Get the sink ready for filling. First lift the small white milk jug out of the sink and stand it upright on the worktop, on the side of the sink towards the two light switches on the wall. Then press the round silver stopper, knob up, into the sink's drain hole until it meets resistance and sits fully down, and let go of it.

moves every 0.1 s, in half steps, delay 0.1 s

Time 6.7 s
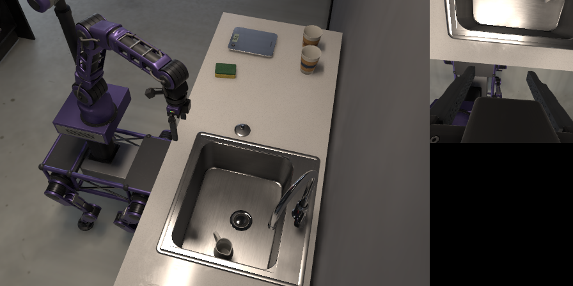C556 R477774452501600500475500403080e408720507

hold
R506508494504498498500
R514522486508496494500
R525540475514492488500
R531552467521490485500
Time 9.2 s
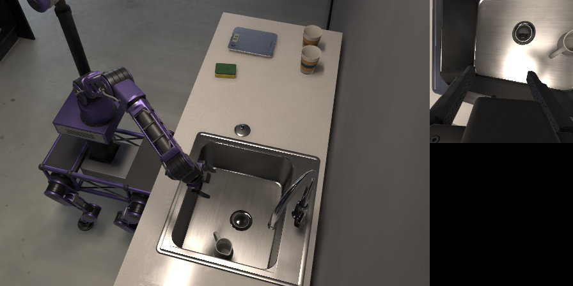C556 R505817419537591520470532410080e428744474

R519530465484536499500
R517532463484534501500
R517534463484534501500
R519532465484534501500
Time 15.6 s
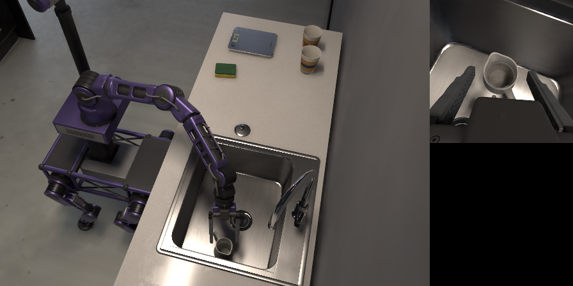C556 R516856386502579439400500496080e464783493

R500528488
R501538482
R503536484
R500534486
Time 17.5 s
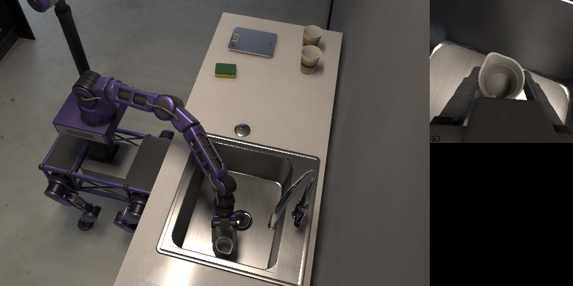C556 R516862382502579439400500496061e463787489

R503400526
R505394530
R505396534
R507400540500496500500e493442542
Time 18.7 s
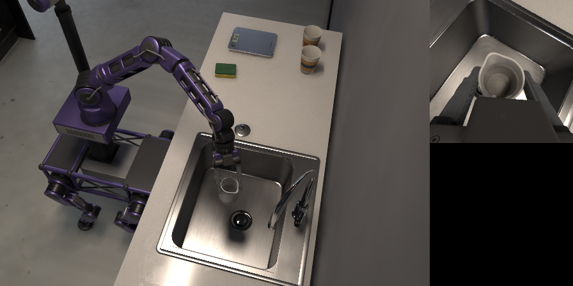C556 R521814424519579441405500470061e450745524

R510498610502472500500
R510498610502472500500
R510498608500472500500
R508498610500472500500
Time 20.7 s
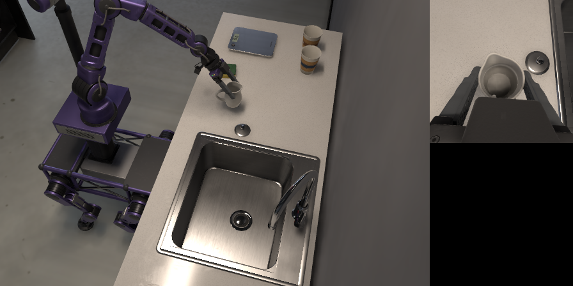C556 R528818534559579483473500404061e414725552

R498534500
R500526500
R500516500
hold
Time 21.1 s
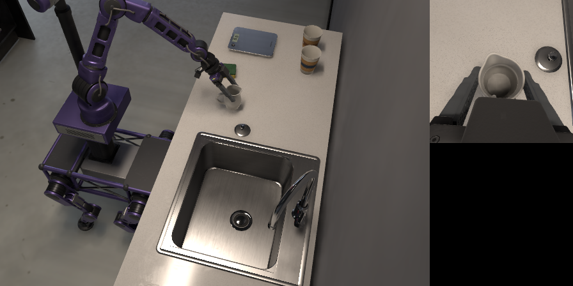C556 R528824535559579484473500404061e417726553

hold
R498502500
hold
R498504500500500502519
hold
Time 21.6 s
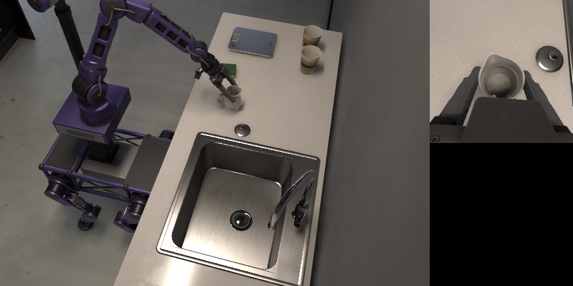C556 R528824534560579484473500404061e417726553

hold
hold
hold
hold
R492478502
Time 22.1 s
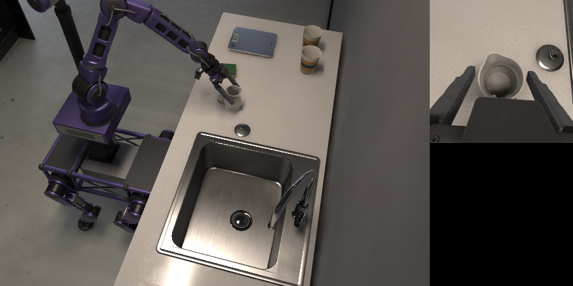C556 R528825534559579484473500404080e417726553

R484454505
R476434505
R476432497
R491448472502498504500
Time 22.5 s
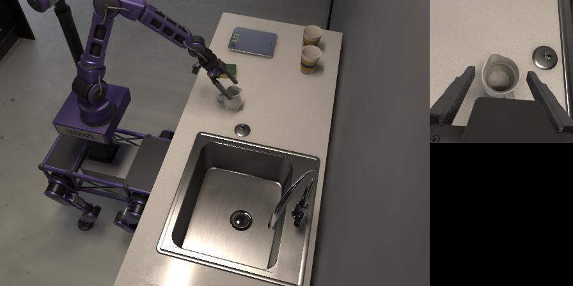C556 R524814535559579484473500404080e408722550

R510474442504498510500
R527496415504496512500
R531510405504496514470
R531534407504496512500
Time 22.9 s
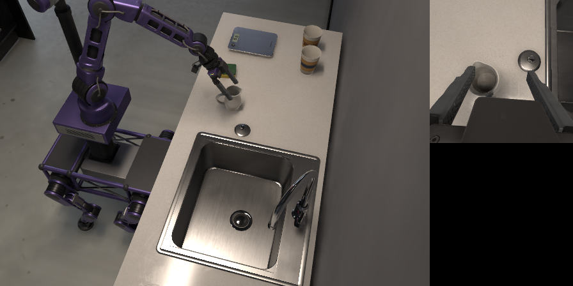C556 R527809521554583486475500403079e415722540

R527558419502496510500
R520576437
R515584457502500502500e555528484
R509570474
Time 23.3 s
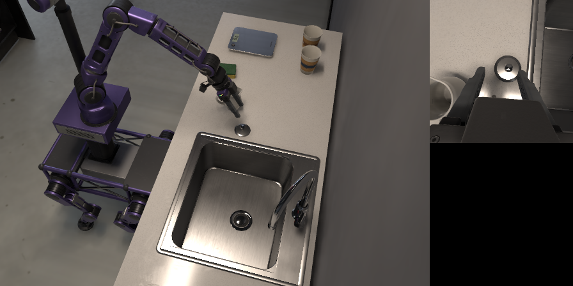C556 R532823506549587489477500403050e428727534

R505548484
R500524492
R500508498
hold
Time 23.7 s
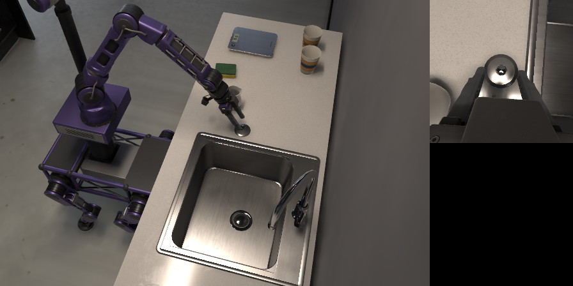C556 R533831503548587489477500403050e432730533

hold
R508516498500500500494
R516532497
R520538495
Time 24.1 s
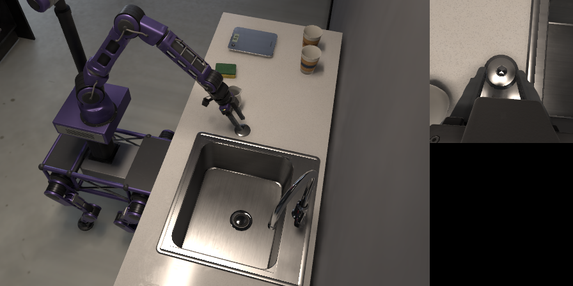C556 R535836502548587489477500403044e435731532

R518530497
R512520498
R504508500
hold
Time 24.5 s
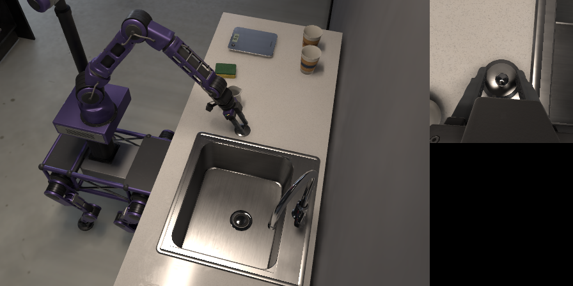C556 R537839502548587489477501403044e438734531

hold
R500500500500500500460
R500500500500500500460
R500500500500500500460
R500500500500500500473
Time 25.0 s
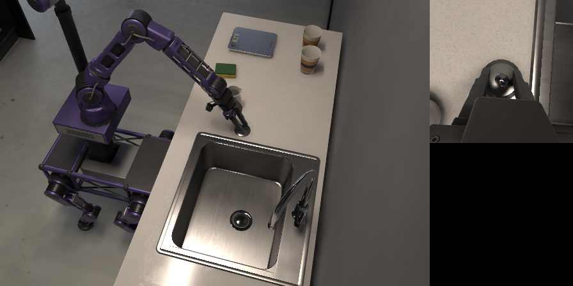C556 R537839502548587489477501403021e438734531

hold
hold
R500496498
R500480492
R501460480
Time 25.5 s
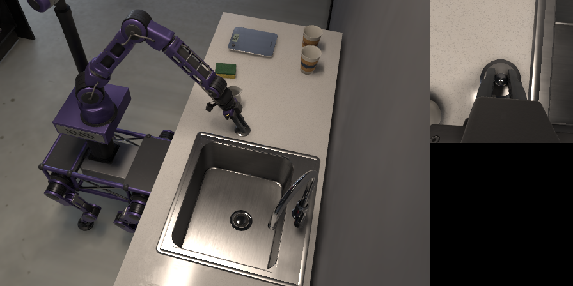C556 R537838501548587489477500403020e437733531

R499448460500504500500
R498446436500508500500
R497462414500514500500
R497484400500518500500
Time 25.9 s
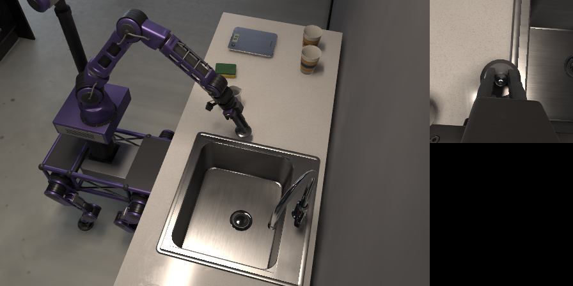C556 R537827489548587486471501404020e435732527

R498498394498520500500
R496504394498520500500
R496510396500520500500
R496520396500518498500
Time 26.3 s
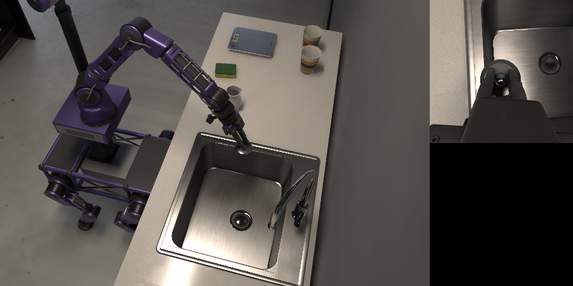C556 R537828466545587479458500409020e440735520

R495530400500516498500e531532461
R497540404500514500500
R497552410498510500500
R495560412498508500500
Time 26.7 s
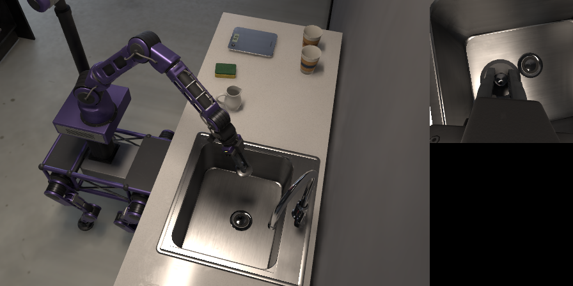C556 R536837445543587475449500414020e447743510

R497566418500506500500
R499570424500506500500
R496576432500504498500
R498582440500504498500
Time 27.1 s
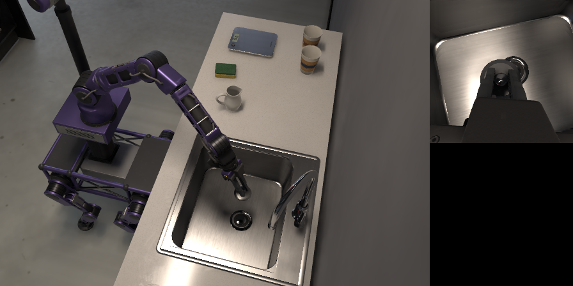C556 R536852428542587473445500416020e452755498

R498584452
R499580468500502500500
R499562480
R500544488
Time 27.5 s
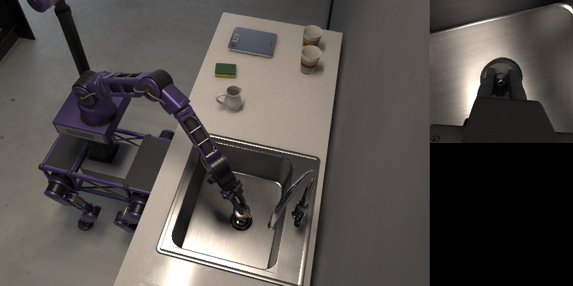C556 R536868420541587472444500417020e456766489

R498520496
hold
hold
hold
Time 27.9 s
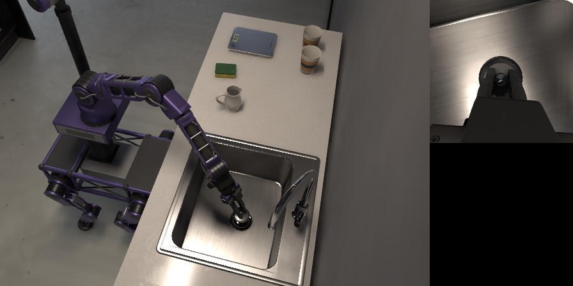C556 R535871420541587472444500417020e456768488

R502516498
R502534496
R502542496
R500538498
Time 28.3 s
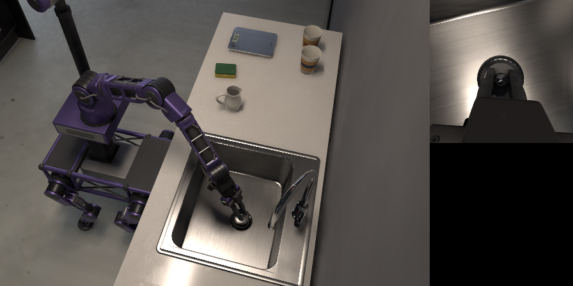C556 R536877419541587472444500417020e457772486

R500532500
R500524500
R500518500
R500520500
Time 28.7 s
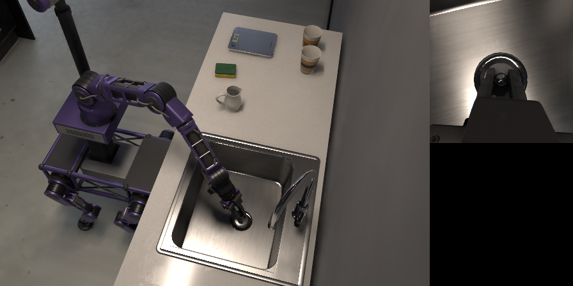C556 R536881419542586472444500417020e458775485

R498528500
R498532502
hold
hold
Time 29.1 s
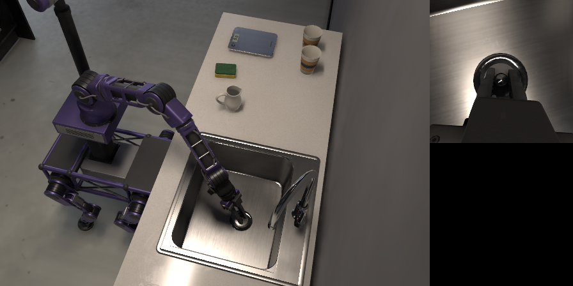C556 R536882419543586471443500417020e458775484

hold
R498520502
R500512500
R500504500
R500498500
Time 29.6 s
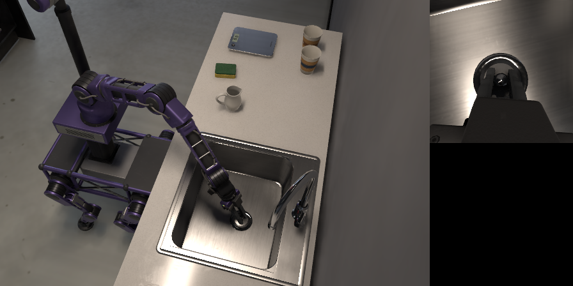C556 R536882419542586472443500417020e458775485

hold
hold
R500498500500500500517
R500496500500500500540
R496482504500500500540
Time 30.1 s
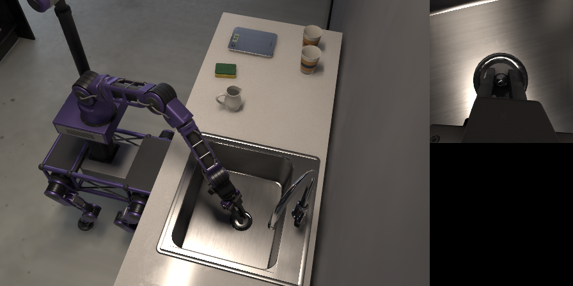C556 R536881419542586472443500418037e458775485

R490464508500500502540
R484438511500500500529
R477422515e479432527
R473410517
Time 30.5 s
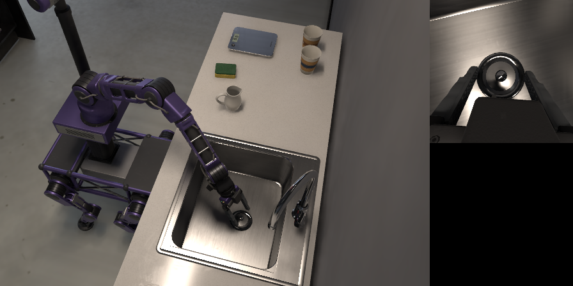C556 R534872421542586472443500418080e454764488

R475406519
R475406515
R477408517
R477412515
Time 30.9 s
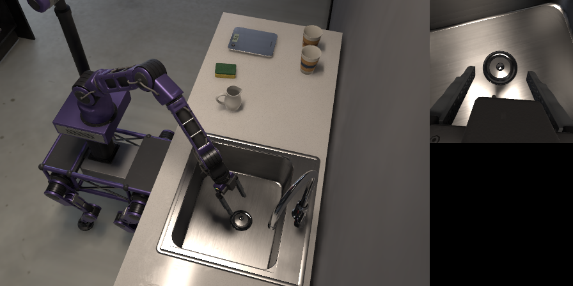C556 R528852424542586472444500417080e448749496

R480422513
R486442510
R490460508
R496480504
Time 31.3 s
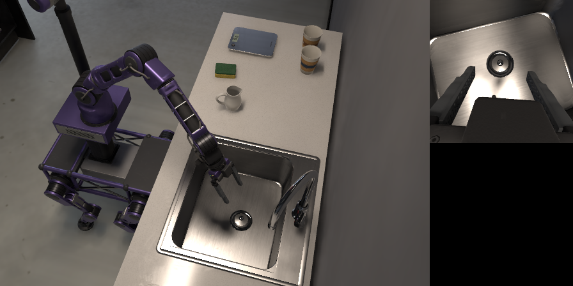C556 R524837427542586472443500418080e442741500

hold
hold
hold
hold
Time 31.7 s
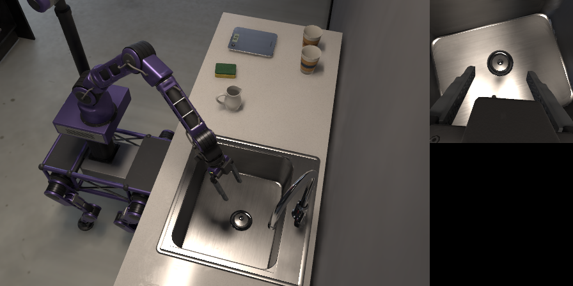C556 R524835427542586472444500417080e442741501

hold
hold
hold
hold
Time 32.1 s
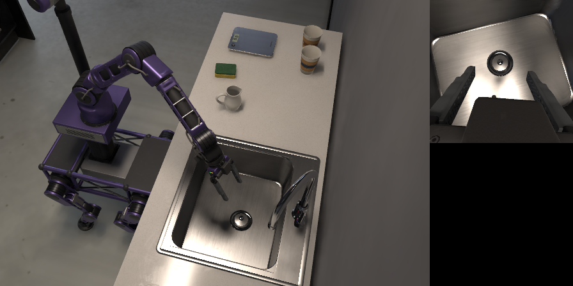C556 R524835427542586472443500417080e442741501

hold
hold
hold
hold
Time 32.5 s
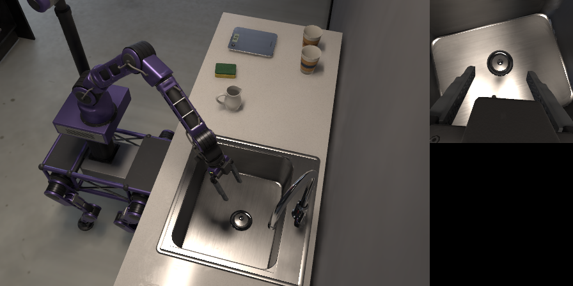C556 R524835427542586472443500417080e442741501

done
